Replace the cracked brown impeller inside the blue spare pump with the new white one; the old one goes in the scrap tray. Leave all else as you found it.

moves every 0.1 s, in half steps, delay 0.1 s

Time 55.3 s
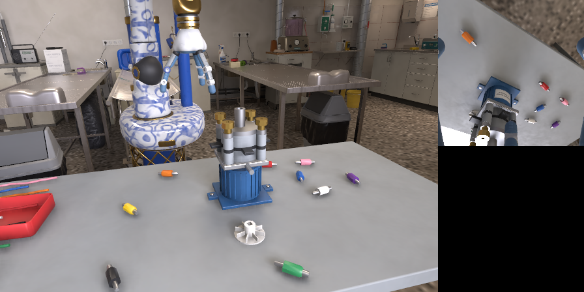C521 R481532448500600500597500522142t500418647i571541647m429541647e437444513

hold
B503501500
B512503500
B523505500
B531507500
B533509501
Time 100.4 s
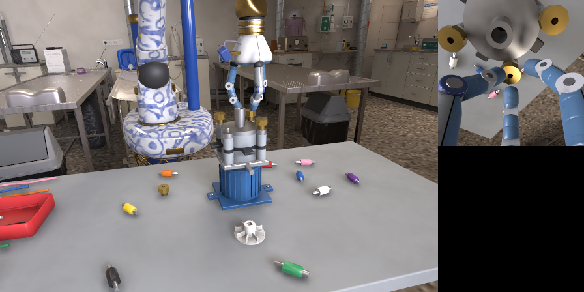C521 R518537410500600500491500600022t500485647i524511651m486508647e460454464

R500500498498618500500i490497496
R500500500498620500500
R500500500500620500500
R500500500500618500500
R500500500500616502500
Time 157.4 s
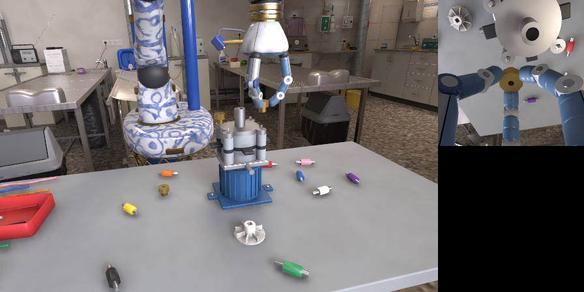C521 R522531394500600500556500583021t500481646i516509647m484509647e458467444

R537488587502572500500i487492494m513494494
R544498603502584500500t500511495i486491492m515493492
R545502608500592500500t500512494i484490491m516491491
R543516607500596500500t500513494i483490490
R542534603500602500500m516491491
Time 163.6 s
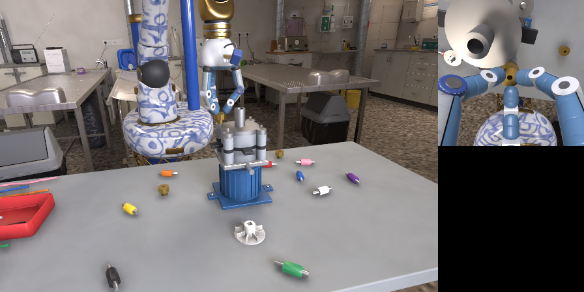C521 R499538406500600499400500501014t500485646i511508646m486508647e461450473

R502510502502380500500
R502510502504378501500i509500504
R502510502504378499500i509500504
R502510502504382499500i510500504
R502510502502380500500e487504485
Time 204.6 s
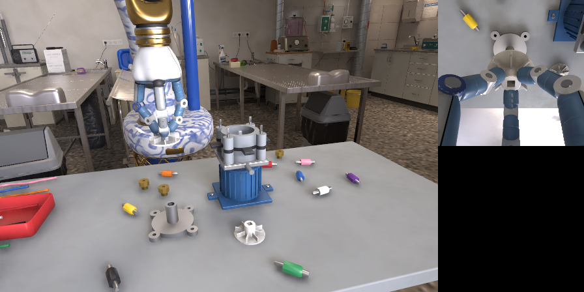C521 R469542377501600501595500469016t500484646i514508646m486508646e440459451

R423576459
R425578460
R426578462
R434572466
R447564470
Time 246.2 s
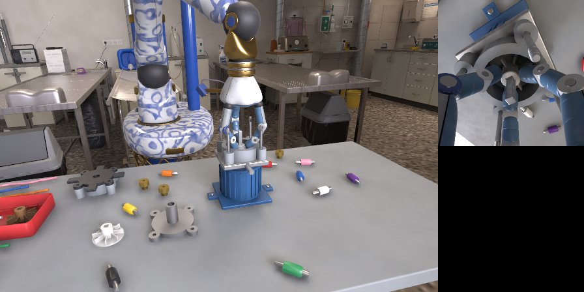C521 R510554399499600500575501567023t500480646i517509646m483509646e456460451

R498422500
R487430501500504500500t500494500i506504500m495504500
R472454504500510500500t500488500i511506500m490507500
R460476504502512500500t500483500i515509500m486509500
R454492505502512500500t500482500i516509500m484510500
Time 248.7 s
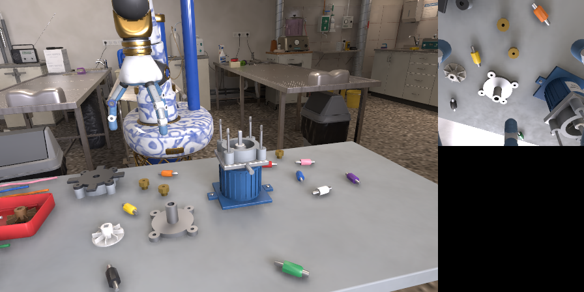C521 R454546406500600500599500513136t500425647i566538647m434538647e440447477

R458522505500514500500
R456524505500514500500
R456522505500516500500
R458522505500516502500
R458522505500514502500
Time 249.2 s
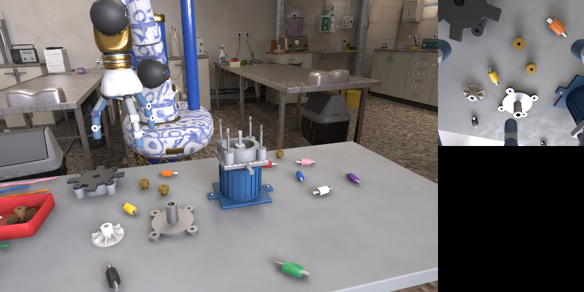C521 R444552407501600500600499500136t500425647i566538647m434538647e438447476

R458522505500514500500
R458522505500514500500
R458522505500514500500
R458522505500514500500
R456522505500514502500
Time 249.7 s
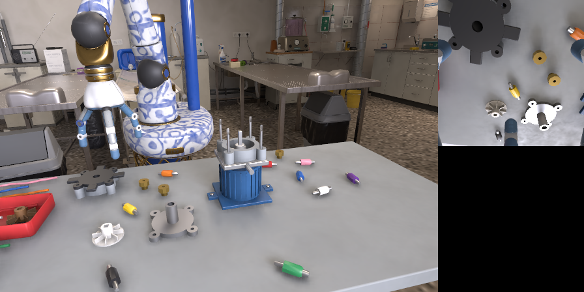C521 R431559409501600500599499485136t500425647i566538647m434538647e434448474

R458522505500514502500e479506492
R458522505500514500500
R460520506500514500500
R464518505500512502500
R475514503500508502500
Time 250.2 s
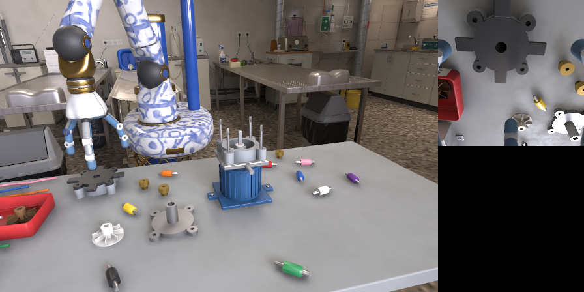C521 R419565410500600500596500472136t500425647i566538647m434538647e429450471

R489506502500504500500
R498500500
hold
hold
R500512500
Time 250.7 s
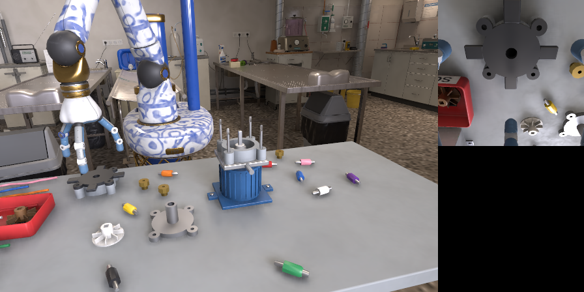C521 R417567410500600500595500469136t500425647i566538647m434538647e429450470

R502534500
R500546500
R500548500
R502542500
R502536500t500501500
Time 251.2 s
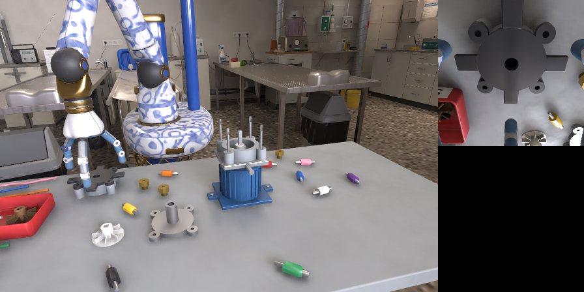C521 R417577410500600500595500469135t500425647i566538647m434538647e426453465

R500528500t500507500i495497500m505497500
R498516500t500513500i490494500m509495500
R500508500t500511500i490495500m509495500
Rt500507500i491495500m509495500
Rt500504500i490495500m499501500
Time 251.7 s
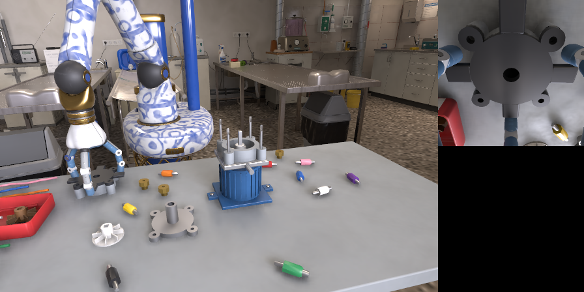C521 R417582410500600500595500469112t500437647i555532647m443533647e425456460

Rt500503500i490494500
Ri501501500
Rt500500499
Rt500501500
Rt500503500m499500499
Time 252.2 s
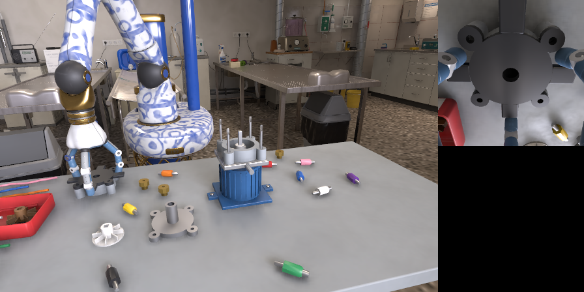C521 R417582410500600500595500469110t500440646i553531647m441534647e425456460

Rt500504500
Rt500503500m499500500
hold
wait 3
Ri495497500m506497501
Rt500510500i483490500m518490502
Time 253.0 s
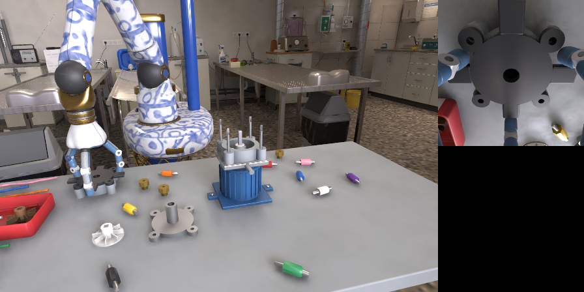C521 R417582410500600500595500469108t500443646i553531647m441534647e425456460

Rt500519499i472483497m530483500
Rt500521498i473485496m531482498
Rt500521497i474489495m533480496
R500482500i474490495
R504454501m532480496
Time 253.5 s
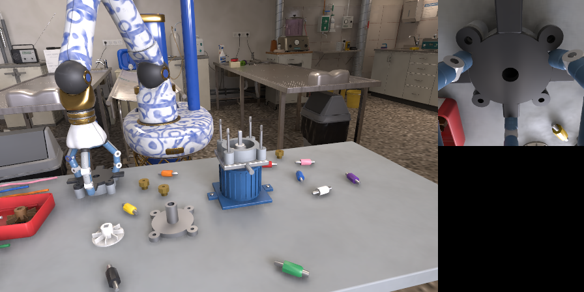C521 R417581410500600500595500469097t500447647i546524647m445532647e425455461

R525434497i473491495m531480497
R555428491
R579430486
R593430487
R599432486
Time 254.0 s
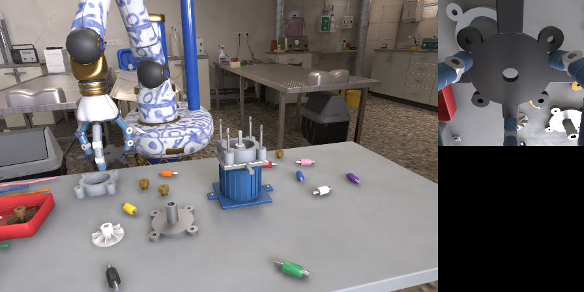C521 R430564408500600500595500469096t500448647i545525647m444532647e432450470

R597434484
R599436484
R601434486i474492495m531480497
R603438485500500500500
R606446483
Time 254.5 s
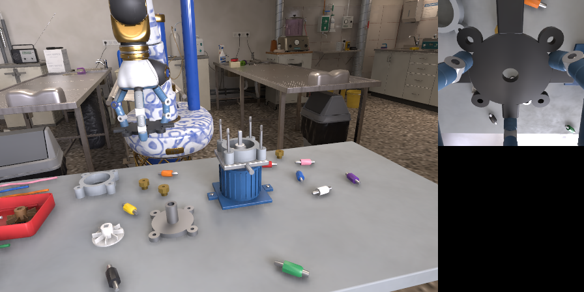C521 R461544404499600500595501469096t500448647i544526647m443531647e442447476

R610460482
R614476481
R616488482
R618496482
R612500485
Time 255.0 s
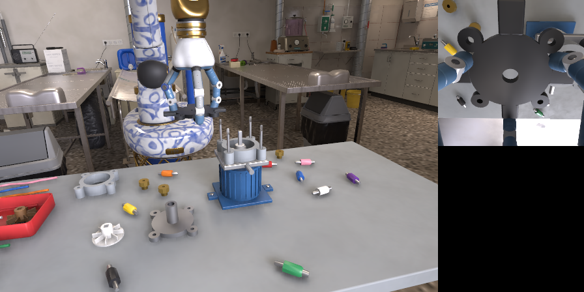C521 R492537399499600500595501469096t500448647i544526647m442531647e450452464

R605500485
R580506488
R548518494
R523516497
R506506499
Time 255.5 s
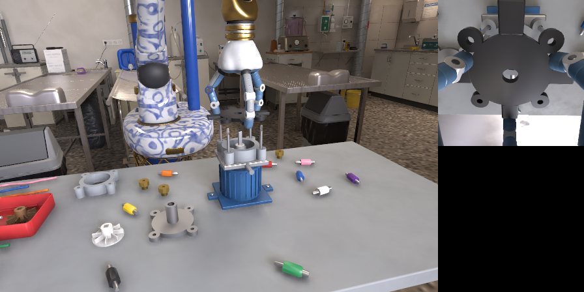C521 R511540397499600500595501469096t500448647i544526647m442531647e459458456

hold
hold
Rt499519497i476492496m533481497
R500502500500498500500
R500506500502498500500
R500510500
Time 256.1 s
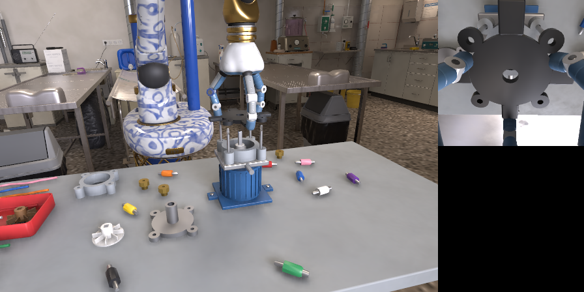C521 R511541397500600500595500470097t500448646i544526647m442531647e459458455

R500510498
R500510500
R500510500
R500510500
R500510500t499519497i477492496m534482497
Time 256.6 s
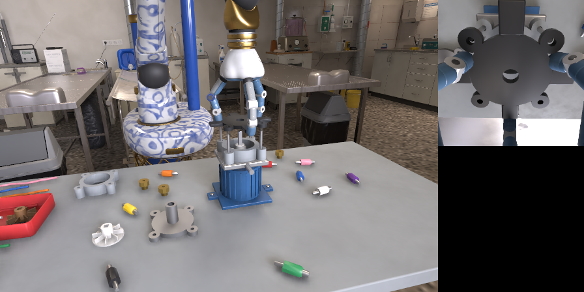C521 R511544397500600501595501470096t500448646i544526647m442531647e459459454

R500512500t499519498
R500512500
R500510500t499518498i478492497
R500512500
R500516500t499518498
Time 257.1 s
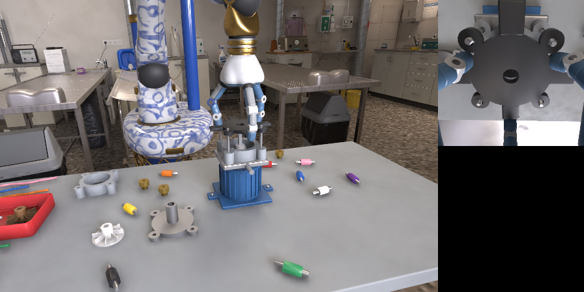C521 R511546397499600500595501470097t500449646i544526647m443532647e459459454

R500518500502498500500t499518498
R500512500t499518498m533481498
R500508500t499518497m534480497
R500510500t499518498m533481498
R500512500t499518498i477493497
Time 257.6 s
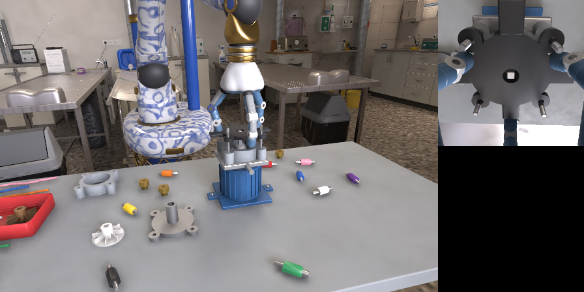C521 R511550397499600501596501471097t500448646i545526647m443532647e460460453

R500512500t499518498
R500510500t499518498
R500510500t499518498
R500510500t499518498
R500510500t499518498
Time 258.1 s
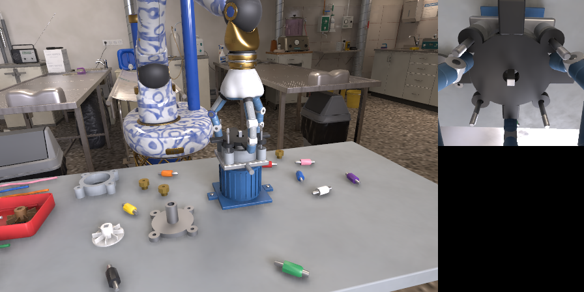C521 R511554397499600501596501471097t500449647i545526647m443532647e460461452

R500510500t499518497i477494496
R500510500t499518497
R500508500t499518498m533480498
Rt499517498
Rt499517498
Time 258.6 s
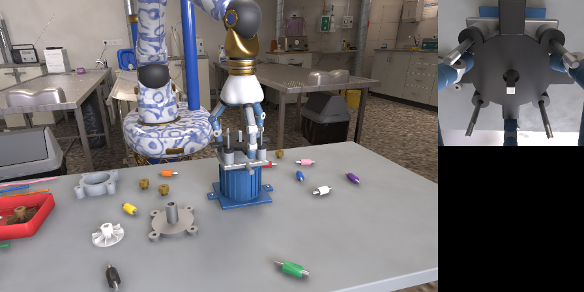C521 R511556397499600501596501471097t500449647i544527647m443532647e460461451

Rt499517498
Rt499517498i480492497m532481498
Rt499508499i490497499m516491501
Rt500499500i500500501m500500501
Ri501501500m499500500
Rt500499500i501501500m499501500
Rt500498500i501501500m499501500
Rt500497500i502502500m498501500
Rt500486500i512507500m493505500
Rt500482499i513507499m493505500
Rt500488499i510505499m496503500
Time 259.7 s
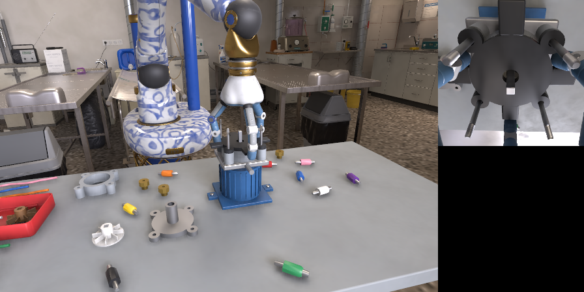C521 R511556397499600501596501471116t500438647i553531647m435537647e460462451

Rt500497500m501500500
Ri501500500m503499500
Ri501500500m503499500
R500496500t500496500i504502500m498501500
R500492500m499501500
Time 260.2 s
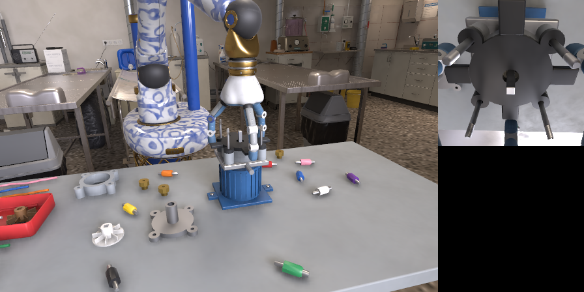C521 R511556397499600501596501471125t500431647i559534646m436537647e460462451

R500476500m500499500
R500456500m503498500
R498436502
R494424501t500501500i499500500m501500500
R468436508i499499500m501500500
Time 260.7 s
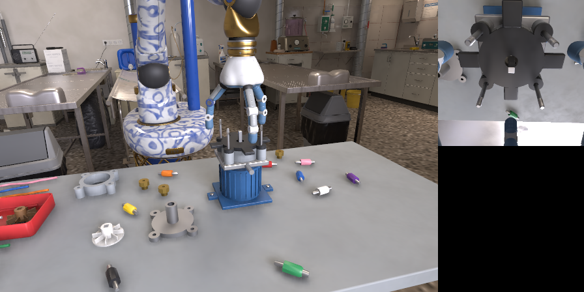C521 R510542397499600501596501471129t500427646i562536646m437536647e459458455

R429464516500502500500t500508501i490494502m509495502
R398486519t500502500i499499500m502499500
R387498521t500506501i491495501m508495501
R385506523t500498500i503502499m498501499
R384510525
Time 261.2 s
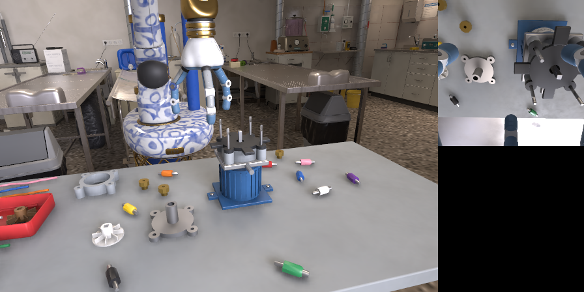C521 R484538402500600500595500470115t500433647i555532647m443533648e448449470

R386520525500500500500t500497499i505503499
R389532524
R393544522
R398556519
R400562520502502502500
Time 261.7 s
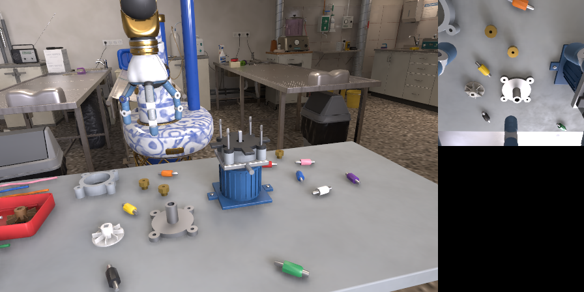C521 R454548408501600500595499470123t500430646i560535647m440535647e442446479

R402562520
R403562523
R404564521
R406560519
R412556518
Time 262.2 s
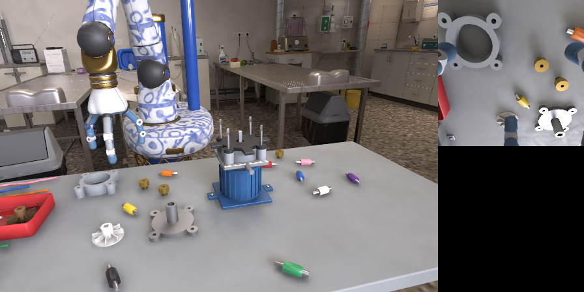C521 R427566414500600500595500469123t500430646i560535646m440535647e434448473

R430544514e461512480
R451532510e468510485
R472518506e486506491
R489506502500502500500
R498500500
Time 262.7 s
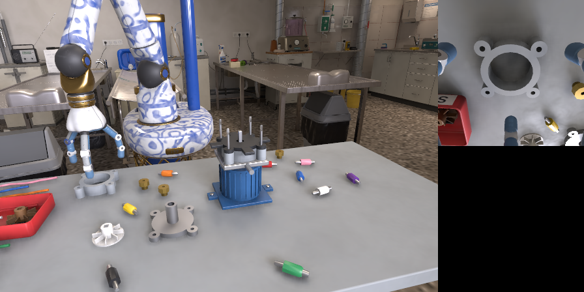C521 R416574416500600500595500469123t500430646i560535646m440535647e428450470

hold
hold
hold
R500522500
R500546502
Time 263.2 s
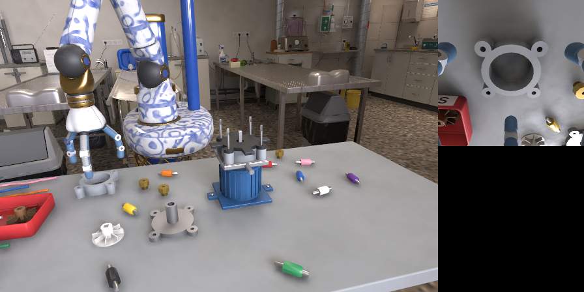C521 R416575416500600500595500469123t500430646i560535646m440535647e427451468

R500552500
R502542500t500505500i497498500m502499500
R502528500t500510500i492496500m507496500
R500514500t500513500i489494500m510494500
R500506502i489494500m510494500
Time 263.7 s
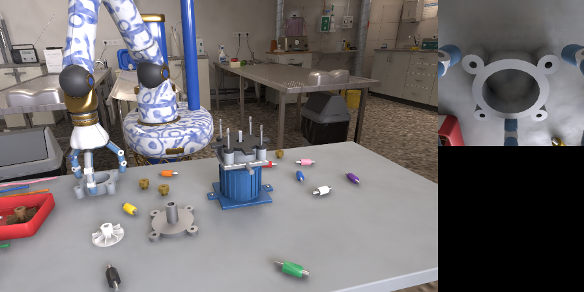C521 R416585416500600501595500469112t500437646i555532646m444532647e424455461

Rt500501500i497498500m501500500
Rt500504502i487492501m514492501
Rt500517501i473484498m529483498
Rt500527498i462478493m540477493
Rm538479493
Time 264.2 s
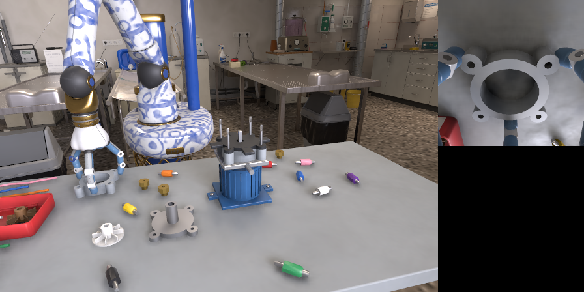C521 R416585417500600500595500469104t500439647i551528647m447530647e424455461

R500496500t500528497
R502470498m537479493
R509442498
R536426495t500527498
R565424491500498500500
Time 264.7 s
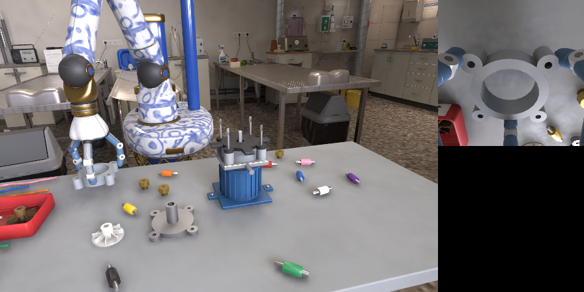C521 R419575416500600500595500468103t500440647i550529647m448529647e429451469

R586424488
R595424485
R597424486
R597426486
R597426486
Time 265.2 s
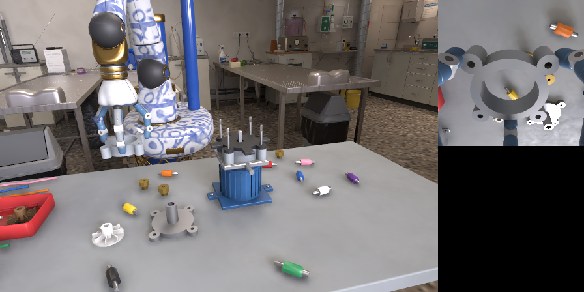C521 R442556413499600500595501469103t500440647i550529647m448529647e438446478

R599426484i465478493m537478493
R601430485
R606438483
R612452483
R616468482498500500500
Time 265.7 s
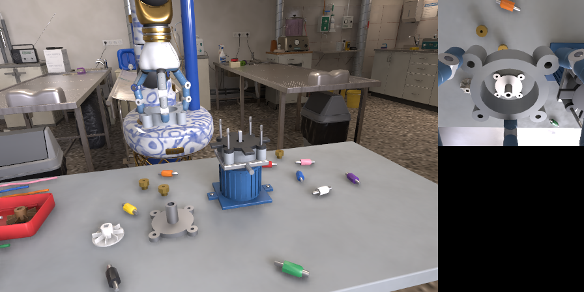C521 R473537408499600500595501469103t500439647i550528647m448529647e445446479

R623484481
R622496483
R614500483
R601502485
R570510490
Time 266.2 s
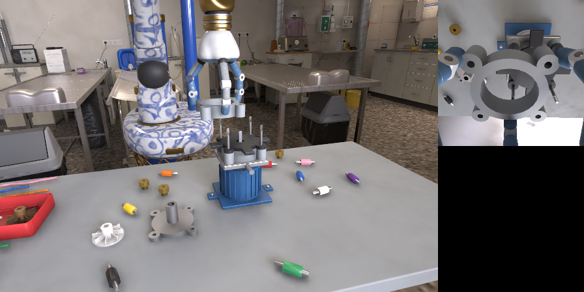C521 R504535404499600500595501469103t500439647i550528647m448529647e454452464

R540518494m536477493
R517512497
hold
hold
R498500500
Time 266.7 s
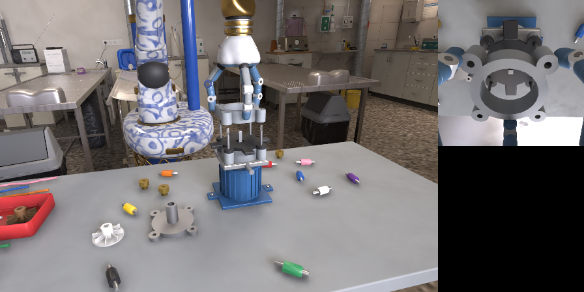C521 R510537403499600500595500469103t500439647i550528647m448529647e456454461

hold
hold
R500500498
R503502496502498500500
R503504496i466477493
R500506498
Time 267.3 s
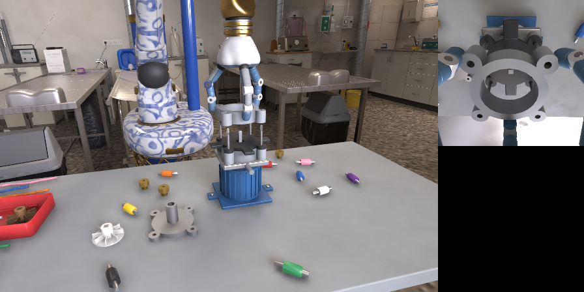C521 R510538402500600500595501470103t500439647i550528647m448529647e456455460

R500508500
R500510500
R500510498
R500510500
R500510500
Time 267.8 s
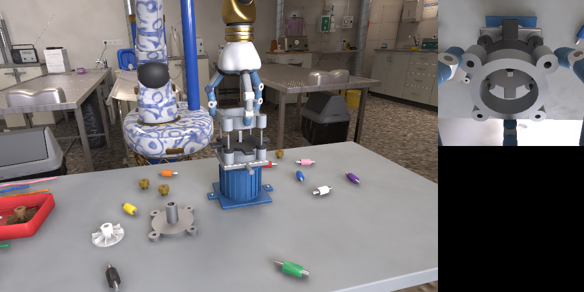C521 R510541402499600501595501470103t500439647i550528647m448529647e457456459

R500510500
R500510500m535477493
R500510502
R500510502
R500510500
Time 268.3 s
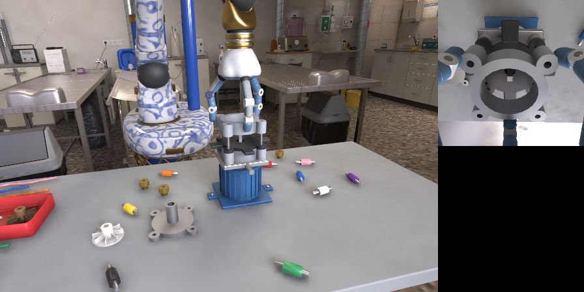C521 R510544402499600501595501470103t500439647i550528647m448528647e457456458

R500510500
R500510500
R500508500
R500508500
R500510500
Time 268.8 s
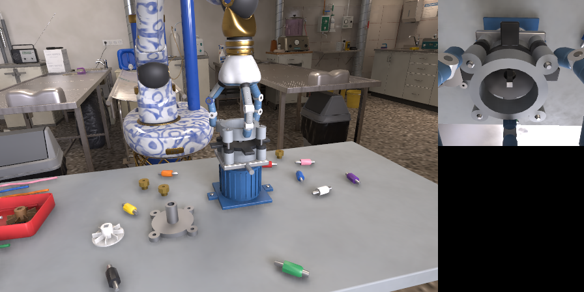C521 R510547402499600501595501470103t500439647i550528647m448528647e458457457

R500510500
R500510500
R500510502
R500510502
R498506500m535476493
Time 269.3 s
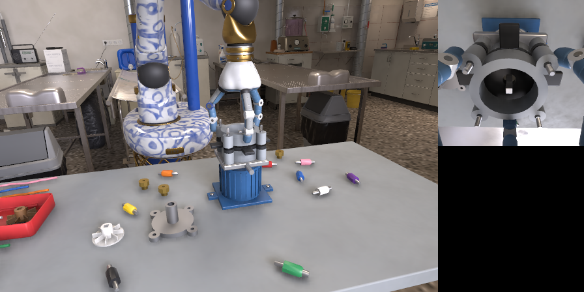C521 R510550402499600501595501470103t500439647i550528647m448528647e458457456

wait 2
R500502500t500524499i470479494m532478495
Rt500512501i486490500m515490500
Rt500500501i500501500m500501500
Rt500499500i501501500m499501500
Rt500499500i501501500m499501500
Rt500499499i501501500m499500500
hold
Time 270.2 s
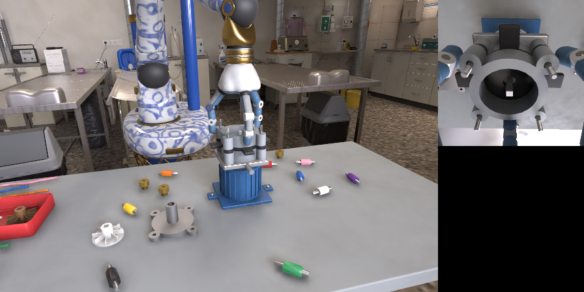C521 R510551402499600501595501470108t500436647i552529647m446530647e458457456

R500496500t500494499i507504500m494504500
R500490500t500495500i506504500m494505500
R500472500t500497500m496504500
R500452500t500504500i499501499m501501499
R491444494t500513500i494497500m506497500
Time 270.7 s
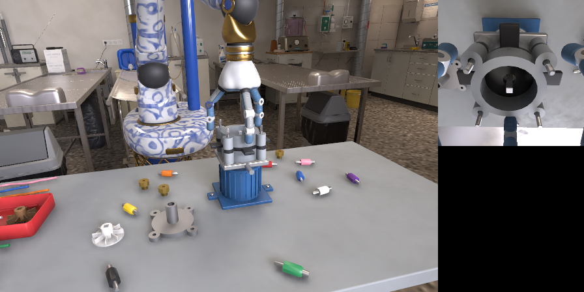C521 R510547402499600500595501470121t500431647i558533647m440534647e457456458

R476448487t500515500i490495500m510495500
R464466478t500510500i489494500m510494500
R454486474i490494500m510494500
R451498471t500502500i490494500m510494500
R451502471t500503500i490494500m510494500
